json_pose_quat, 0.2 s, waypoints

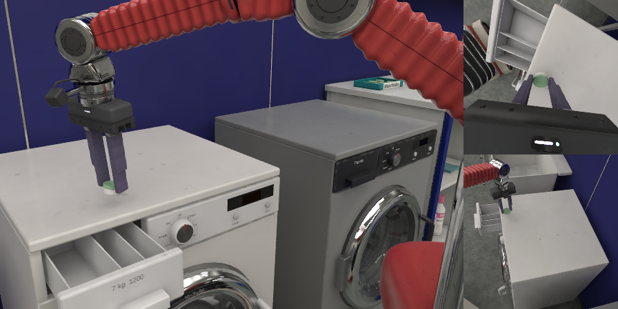R 176 712 906, 11 -4 -99, 49 87 2, 41. Camera -541 405 1216, 94 10 -32, 11 -99 1
{"arm": {"position": [0.176, 0.712, 0.906], "rotation": [0.057, 0.256, 0.965, -0.003], "gripper": 0.041}}

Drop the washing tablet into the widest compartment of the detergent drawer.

{"arm": {"position": [0.115, 0.715, 0.906], "rotation": [0.043, 0.306, 0.951, -0.007], "gripper": 0.036}}
